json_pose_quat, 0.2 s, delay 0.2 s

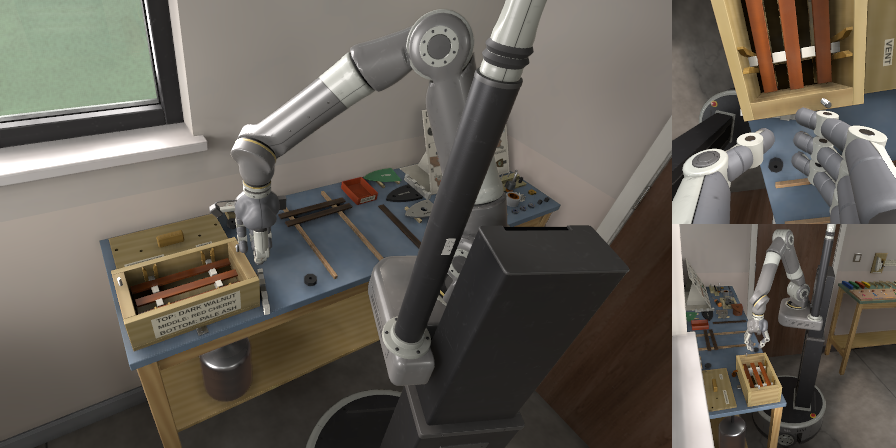R 264 430 144, 0 1 -100, 98 19 0, 22, tips 0 -24 176, 30 21 178, 0 22 178, -30 22 178. Base. Camera -500 416 866, 75 -17 -63, -13 -99 11
{"arm": {"position": [0.264, 0.430, 0.144], "rotation": [0.002, -0.638, -0.770, -0.002], "gripper": 0.022, "thumb": [0.000, -0.024, 0.176], "index": [0.030, 0.021, 0.178], "middle": [0.000, 0.022, 0.178], "ring": [-0.030, 0.022, 0.178]}, "base": [0.000, 0.000, 0.000]}

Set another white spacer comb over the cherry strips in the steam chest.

{"arm": {"position": [0.273, 0.390, 0.092], "rotation": [-0.001, -0.658, -0.753, 0.001], "gripper": 0.023, "index": [0.030, 0.022, 0.179]}}
